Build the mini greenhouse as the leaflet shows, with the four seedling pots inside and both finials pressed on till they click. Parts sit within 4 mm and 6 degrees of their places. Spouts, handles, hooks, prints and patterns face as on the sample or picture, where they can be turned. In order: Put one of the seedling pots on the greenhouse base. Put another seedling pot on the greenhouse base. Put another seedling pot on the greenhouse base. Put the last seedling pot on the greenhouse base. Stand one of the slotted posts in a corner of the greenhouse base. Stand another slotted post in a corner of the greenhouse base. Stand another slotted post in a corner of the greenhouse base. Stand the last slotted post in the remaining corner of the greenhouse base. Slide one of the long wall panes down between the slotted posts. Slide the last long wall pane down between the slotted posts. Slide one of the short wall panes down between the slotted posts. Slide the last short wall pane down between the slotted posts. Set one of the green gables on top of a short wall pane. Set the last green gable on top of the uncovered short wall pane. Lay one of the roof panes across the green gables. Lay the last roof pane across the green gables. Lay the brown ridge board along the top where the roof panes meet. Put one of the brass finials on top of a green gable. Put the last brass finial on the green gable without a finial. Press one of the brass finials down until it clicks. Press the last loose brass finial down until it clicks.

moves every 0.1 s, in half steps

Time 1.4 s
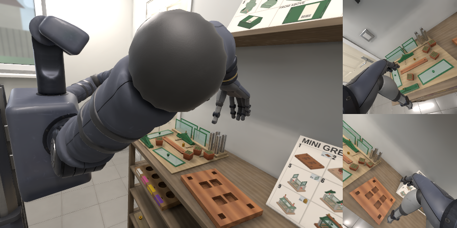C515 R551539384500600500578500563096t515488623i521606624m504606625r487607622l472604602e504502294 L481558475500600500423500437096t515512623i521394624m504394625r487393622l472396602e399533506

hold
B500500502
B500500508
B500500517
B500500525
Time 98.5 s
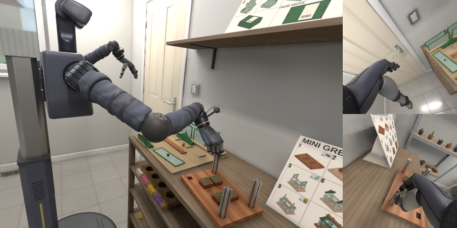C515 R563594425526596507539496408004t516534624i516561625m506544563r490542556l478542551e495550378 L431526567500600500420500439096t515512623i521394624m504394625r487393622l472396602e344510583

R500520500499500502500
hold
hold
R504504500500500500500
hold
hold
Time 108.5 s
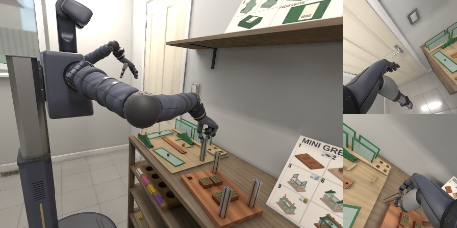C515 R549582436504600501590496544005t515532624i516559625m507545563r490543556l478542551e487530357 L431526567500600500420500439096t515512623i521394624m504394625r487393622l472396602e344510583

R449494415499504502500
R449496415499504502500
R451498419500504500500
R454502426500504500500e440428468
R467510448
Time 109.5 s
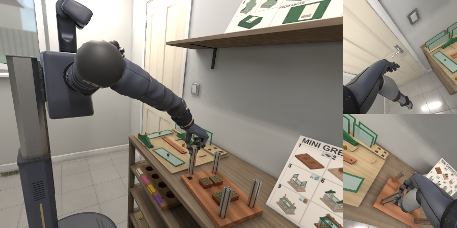C515 R534584412502600501592497540005t515532624i516559625m507545563r490543556l478542551e467504342 L431526567500600500420500439096t515512623i521394624m504394625r487393622l472396602e344510583

hold
R500504500
R500510500
R499512502
R499510502
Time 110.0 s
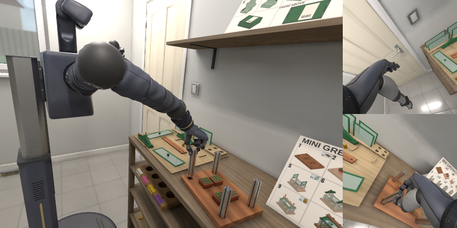C515 R534586412502600501592497540005t515532623i516559625m507545563r490543556l478542551e467505342 L431526567500600500420500439096t515512623i521394624m504394625r487393622l472396602e344510583

R498510499
R498510499
R498510499
R500510500
R500510500
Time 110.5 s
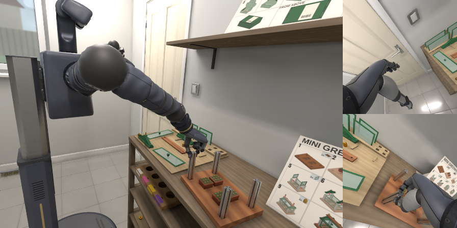C515 R534589412502600501592497540005t515532623i516559625m507545563r490543556l478542551e468506342 L431526567500600500420500439096t515512623i521394624m504394625r487393622l472396602e344510583

R500510500
R500508500501502498500
R498510499
R498510499500504500500
R500512500
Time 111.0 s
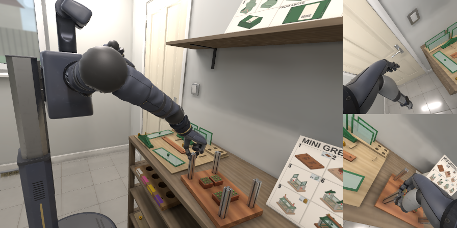C515 R534591412503600501592496538005t515532623i516559625m507545563r490543556l478542551e469507342 L431526567500600500420500439096t515512623i521394624m504394625r487393622l472396602e344510583

R500514500
R499516497
R499518497
R501520498
R501520498
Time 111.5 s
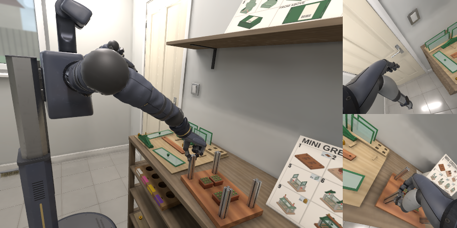C515 R534593412504600501592496538005t515532623i516560625m507545563r490543556l478542551e470508343 L431526567500600500420500439096t515512623i521394624m504394625r487393622l472396602e344510583

R501520498
hold
R499516497499502502500
hold
hold
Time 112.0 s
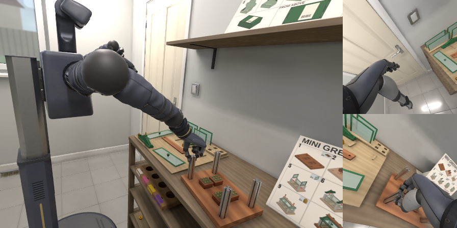C515 R534593412504600501593496537005t515532623i516559625m507545563r490543556l478542551e470509343 L431526567500600500420500439096t515512623i521394624m504394625r487393622l472396602e344510583

R503502499500500500500
hold
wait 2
R500504500
R500500500
hold
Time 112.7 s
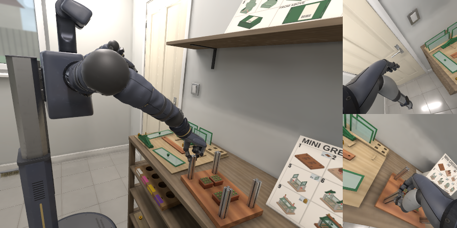C515 R534593412504600501593496537005t515532623i516560625m507545563r490543556l478542551e470508343 L431526567500600500420500439096t515512623i521394624m504394625r487393622l472396602e344510583

hold
hold
R500500500
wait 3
Rt506530487i506470485
Rt502513496i502487495
Rt500499500i500501500
Rt500498500i500502500
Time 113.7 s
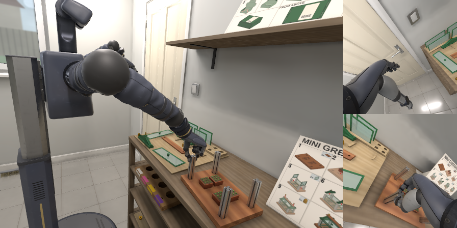C515 R534593412504600501593496537008t515531624i516561625m507545563r490543556l478542551e470508343 L431526567500600500420500439096t515512623i521394624m504394625r487393622l472396602e344510583

Rt500497500i500503500
Rt500497500i500503500
Rt500495500i500506500m500498503r500498504l501498502
Rm500497505l500499503
Rt500498501m500498508r500498507l501498506
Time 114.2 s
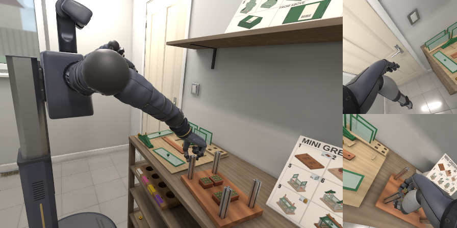C515 R534593412504600501593496537015t515525624i516568625m507542566r490541559l478541553e470508343 L431526567500600500420500439096t515512623i521394624m504394625r487393622l472396602e344510583

R498492499499500502500i499501500r500500504l500499504
R498484499m500501506r500500504
R498464499l500500502
R499442502r500500502
R500440500r500500502
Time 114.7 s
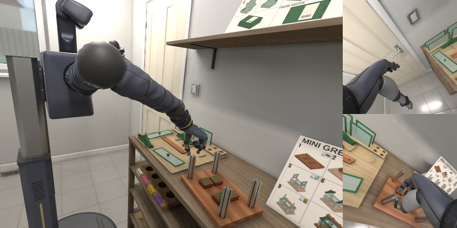C515 R534584412503600501593497537016t515525625i515569625m507543573r490541564l478540558e467505342 L431526567500600500420500439096t515512623i521394624m504394625r487393622l472396602e344510583

R498456499l501500501
R500476500r500499501
Rr500499501l500500501
R500500500
Rl500499501
hold
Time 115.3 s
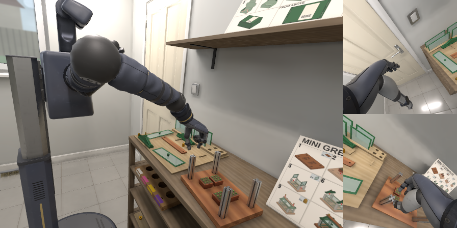C515 R534579412503600501593497537016t515525625i515569625m507543574r490540566l478539560e465502341 L431526567500600500420500439096t515512623i521394624m504394625r487393622l472396602e344510583

Rt500497500i500504501m499500503
Rt500488502i500515502m499500516
Rt500474501i503526501m498517539
Rt500468499i506528499m498548547
Rt500474496i506521497m498561534
Rt500485497i506513498m502542514
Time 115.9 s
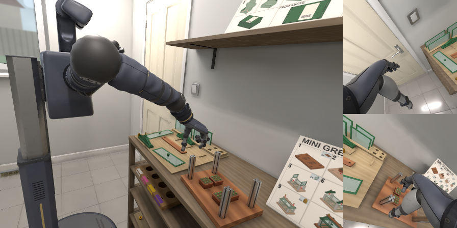C515 R534579412503600501593497537082t515494625i520600626m504582624r490540566l478539560e465502341 L431526567500600500420500439096t515512623i521394624m504394625r487393622l472396602e344510583

Rm502524501
hold
Ri501500500
Rt500502501i501497501m500498500
R501492512t500510502i500489501m500488500
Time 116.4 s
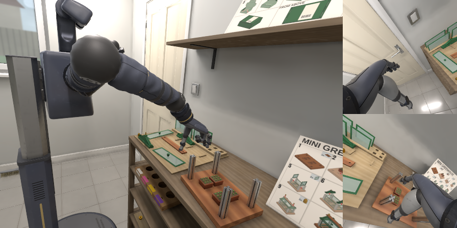C515 R534579412503600501593497537096t515488623i524604625m506606625r490540566l478539560e465502341 L431526567500600500420500439096t515512623i521394624m504394625r487393622l472396602e344510583

R504486530500498500500t500511501i500488500
R506488560t500513501i500491500m500489500
R507498587501498498500i500491499m500488500
R509506601501496498500i500489500m500488500
R510508608t500503498i500489500m500488500
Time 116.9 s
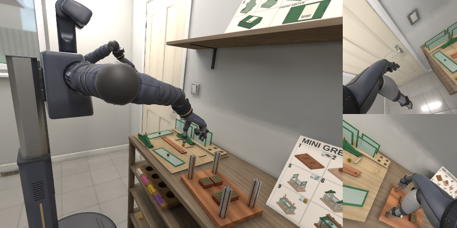C515 R535578430504600501592496540068t515503625i523586625m506586626r490540566l478539560e477517347 L431526567500600500420500439096t515512623i521394624m504394625r487393622l472396602e344510583

R509508610500496500500t500507499i500488500m500488500
R509508610501496498500t500510500i500488500m500488500
R510508608501496498500t500511500i500488500m500488500
R508508609501496498500t500511500i500487500m500488500e552562594
R508510609501496498500t500510500i500494500m501494500e545552599
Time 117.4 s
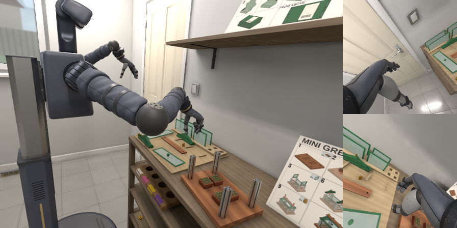C515 R538580457504600502591496542041t515514625i524570626m506570626r490540566l478539560e494541370 L431526567500600500420500439096t515512623i521394624m504394625r487393622l472396602e344510583

R508508609501496498500t500511500i500494500m501494500
R508510609501496498500t500511500i500496500m500496500
R510508608501496498500t500506500i500498500m500498500
R508508607501496498500t501512497i499492498m499493497r500500499l501501499
R508508607501496498500t500505500i500499500m500499500r501500500l501500500
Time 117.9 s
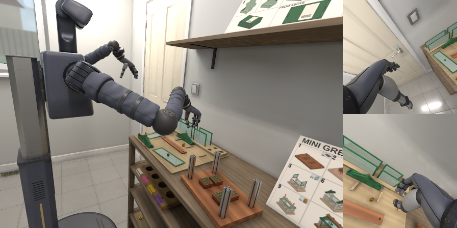C515 R540583490505600502589495546017t515529624i523561625m506561625r490540566l479539559e502551399 L431526567500600500420500439096t515512623i521394624m504394625r487393622l472396602e344510583

R508510607501496498500t501510497i499495498m500495498r500500499l500500499
R508508607501496498500t500497501i501503501m500503501r500500501l500500501e502498602
R508508607501496498500t500498501
R510508608502496496500m500503501
R510510608501496498500
